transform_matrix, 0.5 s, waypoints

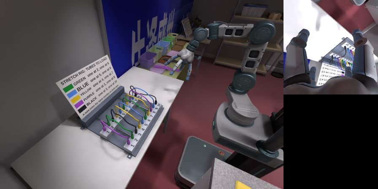R 504 -94 1038, 30 23 -93, 10 96 27, 160, tips 0 -93 157, 93 0 158, 0 93 158, -93 0 158. Base. Camera 326 731 1515, 37 -66 -66, -87 -49 1
matrix: -0.950 0.098 0.298 0.504 0.173 0.957 0.235 -0.094 -0.262 0.274 -0.925 1.038; gripper: 0.160; thumb: 0.000 -0.093 0.157; index: 0.093 0.000 0.158; middle: 0.000 0.093 0.158; ring: -0.093 0.000 0.158
base: 0.000 0.000 0.000

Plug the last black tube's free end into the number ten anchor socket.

matrix: -0.950 0.139 0.281 0.491 0.200 0.959 0.202 -0.103 -0.241 0.248 -0.938 1.040; index: 0.094 0.000 0.158
